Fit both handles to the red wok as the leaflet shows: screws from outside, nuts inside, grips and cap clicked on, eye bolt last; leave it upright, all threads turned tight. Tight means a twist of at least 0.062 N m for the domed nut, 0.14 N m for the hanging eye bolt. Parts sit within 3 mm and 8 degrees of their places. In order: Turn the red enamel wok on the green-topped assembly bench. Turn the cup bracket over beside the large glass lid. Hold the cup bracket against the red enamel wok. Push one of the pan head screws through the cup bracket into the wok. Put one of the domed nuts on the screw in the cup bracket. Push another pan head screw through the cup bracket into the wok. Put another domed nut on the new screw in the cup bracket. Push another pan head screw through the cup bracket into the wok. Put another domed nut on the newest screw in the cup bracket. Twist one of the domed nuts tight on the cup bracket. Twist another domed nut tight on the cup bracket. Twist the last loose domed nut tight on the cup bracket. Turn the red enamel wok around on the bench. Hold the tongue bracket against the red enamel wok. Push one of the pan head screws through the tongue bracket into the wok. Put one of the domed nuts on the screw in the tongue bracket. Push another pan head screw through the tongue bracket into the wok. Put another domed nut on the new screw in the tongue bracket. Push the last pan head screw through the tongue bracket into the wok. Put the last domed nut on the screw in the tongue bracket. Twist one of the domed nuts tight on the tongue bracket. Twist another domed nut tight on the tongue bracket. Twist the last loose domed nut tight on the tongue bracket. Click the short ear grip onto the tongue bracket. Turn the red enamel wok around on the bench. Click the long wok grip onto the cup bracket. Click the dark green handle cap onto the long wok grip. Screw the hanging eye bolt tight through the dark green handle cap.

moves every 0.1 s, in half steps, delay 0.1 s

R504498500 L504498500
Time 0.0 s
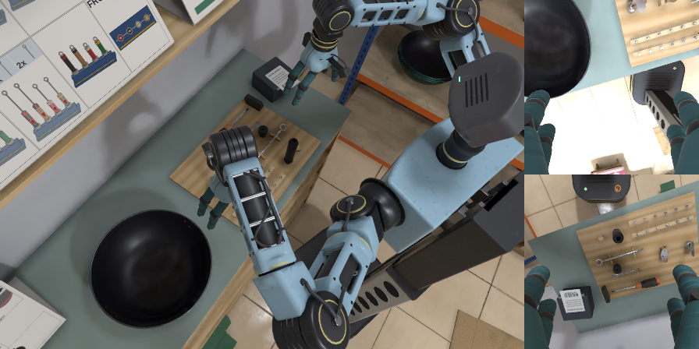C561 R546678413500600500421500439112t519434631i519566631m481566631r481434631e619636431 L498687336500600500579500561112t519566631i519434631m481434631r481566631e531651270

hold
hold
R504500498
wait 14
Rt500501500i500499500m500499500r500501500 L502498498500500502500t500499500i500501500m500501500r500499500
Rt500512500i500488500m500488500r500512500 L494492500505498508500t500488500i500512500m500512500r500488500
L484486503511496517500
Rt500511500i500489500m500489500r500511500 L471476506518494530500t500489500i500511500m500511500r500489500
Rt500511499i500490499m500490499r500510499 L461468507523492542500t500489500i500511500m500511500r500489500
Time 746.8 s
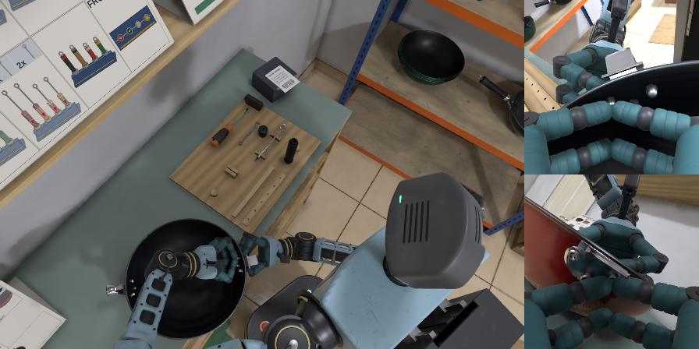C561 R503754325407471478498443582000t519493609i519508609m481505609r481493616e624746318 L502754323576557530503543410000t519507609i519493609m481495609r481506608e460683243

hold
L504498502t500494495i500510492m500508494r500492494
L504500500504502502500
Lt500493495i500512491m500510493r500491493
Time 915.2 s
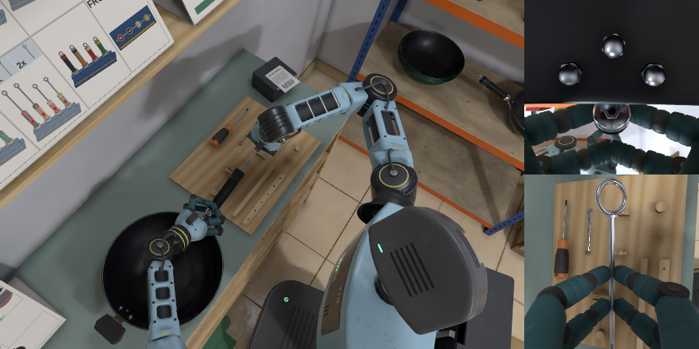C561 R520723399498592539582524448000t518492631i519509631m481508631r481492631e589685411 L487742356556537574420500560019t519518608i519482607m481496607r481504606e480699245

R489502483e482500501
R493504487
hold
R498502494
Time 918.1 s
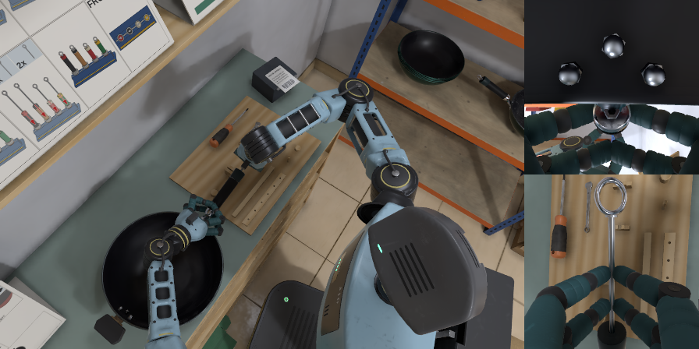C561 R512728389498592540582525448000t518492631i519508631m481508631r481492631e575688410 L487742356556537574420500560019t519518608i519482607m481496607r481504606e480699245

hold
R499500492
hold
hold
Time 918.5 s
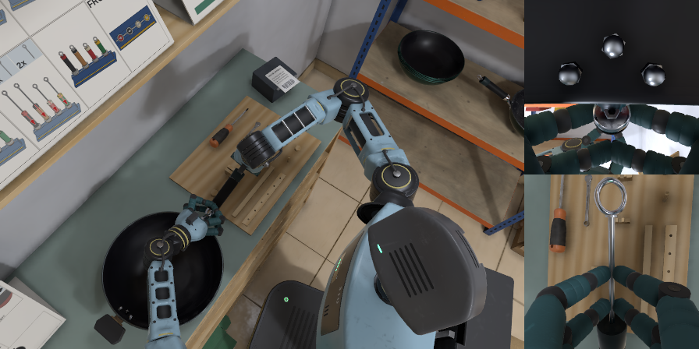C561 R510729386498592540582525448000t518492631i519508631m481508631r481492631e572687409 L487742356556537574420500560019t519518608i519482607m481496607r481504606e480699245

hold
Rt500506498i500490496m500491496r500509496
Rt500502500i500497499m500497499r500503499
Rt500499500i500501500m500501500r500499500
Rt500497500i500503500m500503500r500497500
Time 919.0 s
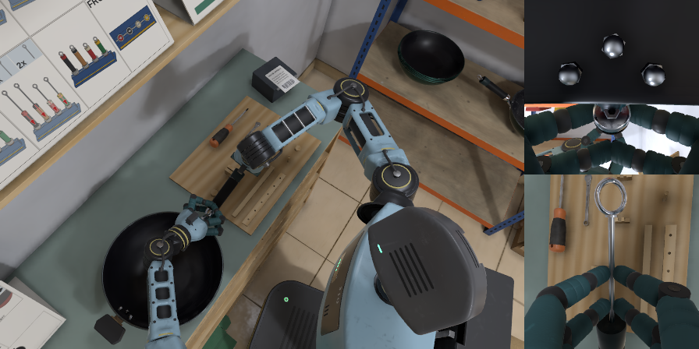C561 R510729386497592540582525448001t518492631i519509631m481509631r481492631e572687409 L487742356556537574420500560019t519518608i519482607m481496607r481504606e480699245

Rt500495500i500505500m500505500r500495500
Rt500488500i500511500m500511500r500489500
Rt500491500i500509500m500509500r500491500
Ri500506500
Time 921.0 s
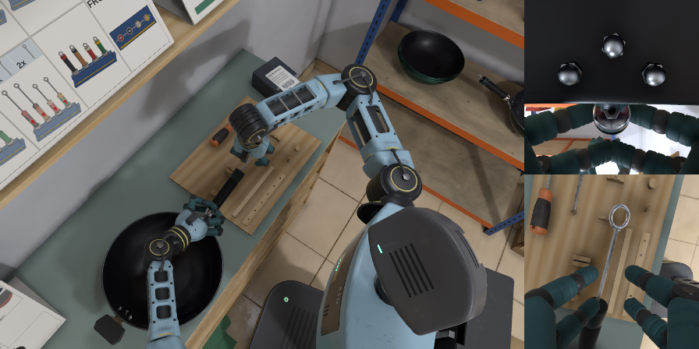C561 R513719386513597520594495465024t518480631i519520631m481520631r481480631e573675410 L487742356556537574420500560019t519518608i519482607m481496607r481504606e480699245

R516468521441458479500
R518466522439460485500
R518466522439462491500
R520466522438466499500
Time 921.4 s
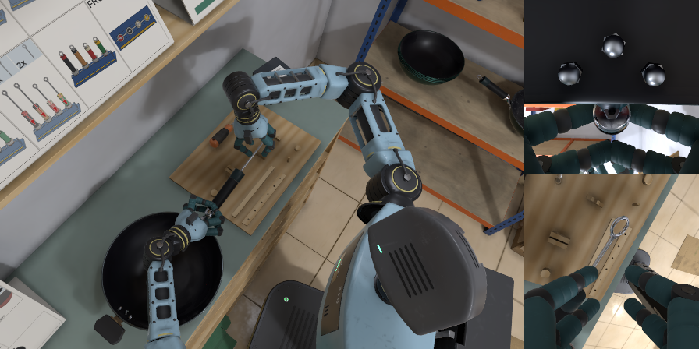C561 R515714388524597496596476489024t518480631i519520631m481520631r481480631e575674410 L487742356556537574420500560019t519518608i519482607m481496607r481504606e480699245

R520468522437468505500e514502503
R520468522437470513500e524496502
R520468522436474519500e526490502
R522470522438478527500
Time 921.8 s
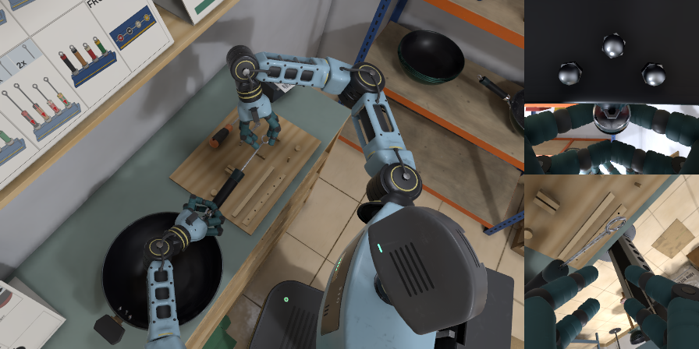C561 R518708392528589465595477520024t518480631i519520631m481520631r481480631e578675411 L487742356556537574420500560019t519518608i519482607m481496607r481504606e480699245

R522470522441482533500
R522474522445486540500
R522476522446488546500
R524482520452494550500
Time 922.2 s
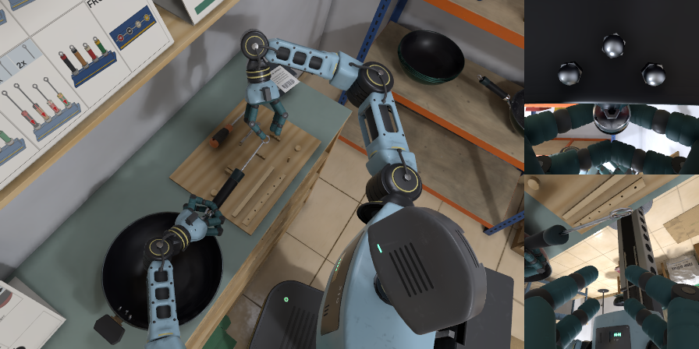C561 R521704396520577439594503534024t518480631i519520631m481520631r481480631e584675411 L487742356556537574420500560019t519518608i519482607m481496607r481504606e480699245

R524488520455498555500
R524494520463502559500
R524500520467506562500
R524508520475510564500
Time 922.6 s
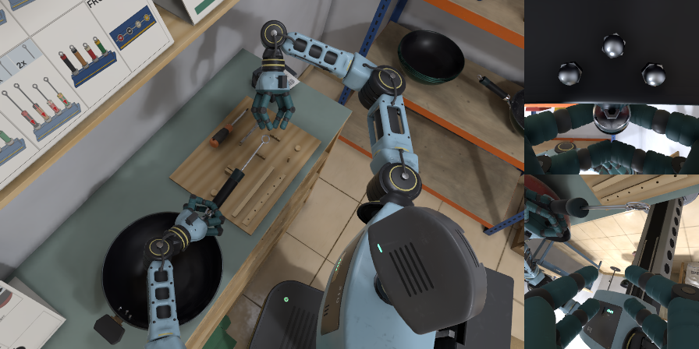C561 R524701398504563423588534533024t518480631i519520631m481520631r481480631e593678411 L487742356556537574420500560019t519518608i519482607m481496607r481504606e480699245

R525518518481514567500
R525534518489518567500
R527550518494522568500
R525570516501524566500
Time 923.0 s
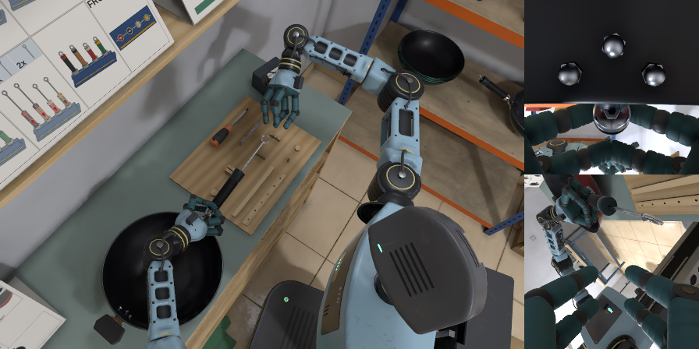C561 R527703402477547415568570520024t518480631i519520631m481520631r481480631e606679409 L487742356556537574420500560019t519518608i519482607m481496607r481504606e480699245

R525586516507526563500
R521584514510524553500
R517572509511522541500
R512544505508514527500
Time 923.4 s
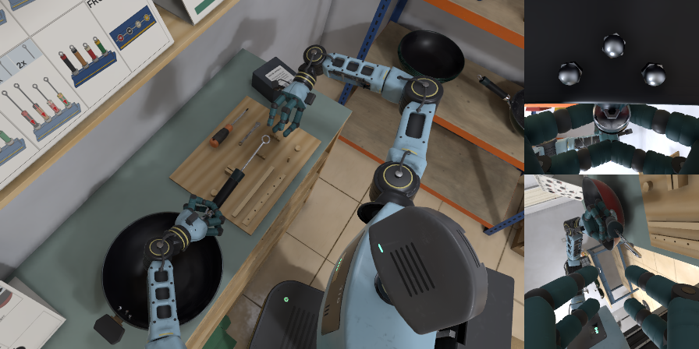C561 R530715405451534420542590513024t518480631i519520631m481520631r481480631e617678405 L487742356556537574420500560019t519518608i519482607m481496607r481504606e480699245

R508522501
hold
hold
hold
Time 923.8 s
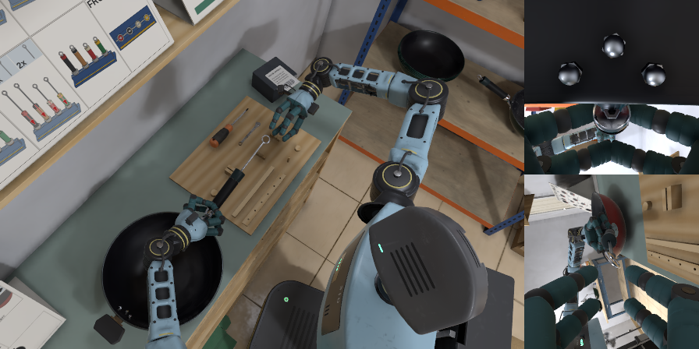C561 R531721407443531424532594514024t518480631i519520631m481520631r481480631e620678404 L487742356556537574420500560019t519518608i519482607m481496607r481504606e480699245

hold
R498502496511494513500t500503499i500497499m500497499r500503499
R496506494524486530500t500506498i500492498m500492498r500508498
R495512494542478556500t500502499i500498499m500498499r500502499
R493518491554470573500t500504499i500494498m500494498r500506498
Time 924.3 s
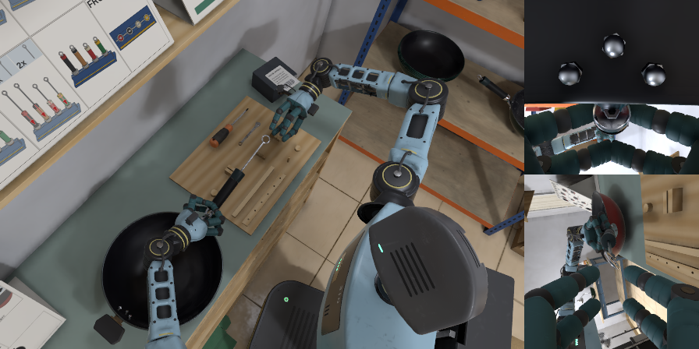C561 R531722406443531424529594517022t518481631i519519631m481519631r481481631e620678404 L487742356556537574420500560019t519518608i519482607m481496607r481504606e480699245

R489520489558470575500t500500501i500500501m500500501r500500501
R487520485551474566500t500503499i500495499m500495499r500505499
R484516479534482545500t500498501i500503502m500503502r500497502
R484512475520490526500
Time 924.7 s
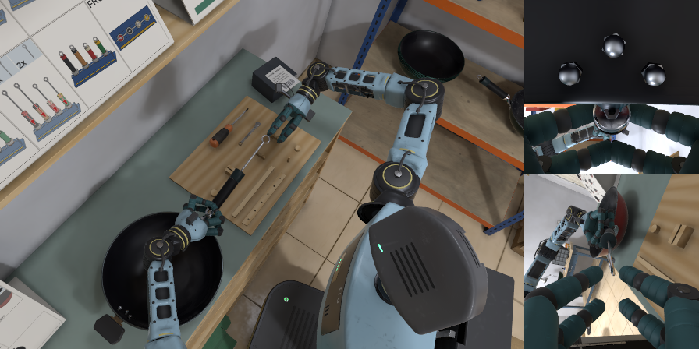C561 R529725405443531424485587547013t518485630i519514630m481514630r481486630e618679404 L487742356556537574420500560019t519518608i519482607m481496607r481504606e480699245

R486508475
R488506481
R493502485
R497500492
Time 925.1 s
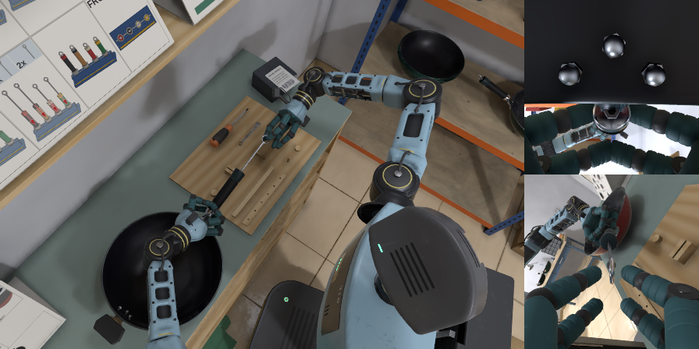C561 R527727402443531424473581553017t518483631i519517631m481517631r481483631e618679405 L487742356556537574420500560019t519518608i519482607m481496607r481504606e480699245

hold
hold
Rt500505500i500494500m500495500r500505500
hold
Rt500505500i500494500m500494500r500505500
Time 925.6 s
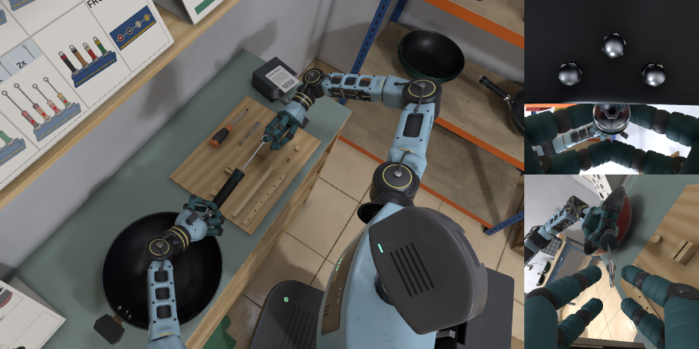C561 R526727401443531424473581553018t518483631i519517631m481517631r481483631e617680405 L487742356556537574420500560019t519518608i519482607m481496607r481504606e480699245

Rt500505500i500494500m500494500r500506500
Rt500505500i500494500m500494500r500505500
Rt500505500i500494500m500494500r500505500
Rt500505500i500495500m500495500r500506500
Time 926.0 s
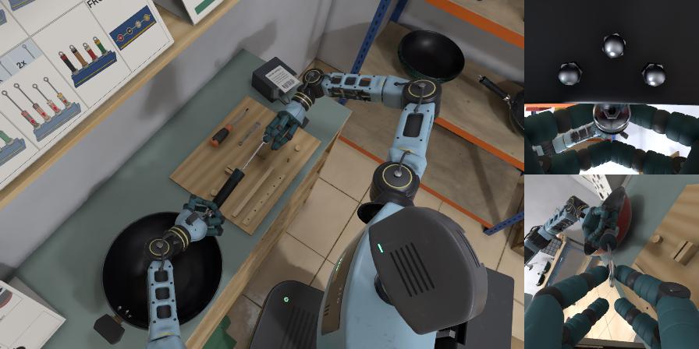C561 R526727401443531424473581553002t518491631i519509631m481509631r481490631e617680405 L487742356556537574420500560019t519518608i519482607m481496607r481504606e480699245

Rt500503499i500494498m500495498r500506498
Rt500510495i500484491m500485492r500516492
Rt500505498i500491496m500492497r500508497
Rt500504499i500493498m500494498r500506498
Rt500503499i500494498m500495498r500505498
Ri500494497
R497500492
R493500485t500503498r500505497
